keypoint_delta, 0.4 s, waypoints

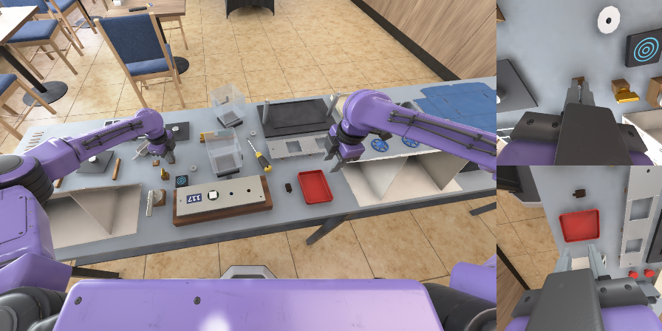R 254 496 328, 0 100 0, -19 0 98, 34. L -320 655 456, 0 100 0, -23 0 -97, 8. Base. Head 0 57. Camera 682, 0 84 54, 100 0 0

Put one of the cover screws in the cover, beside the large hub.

R499500500502500500502500500 L500460500504499506500499491 B500500501 E501496
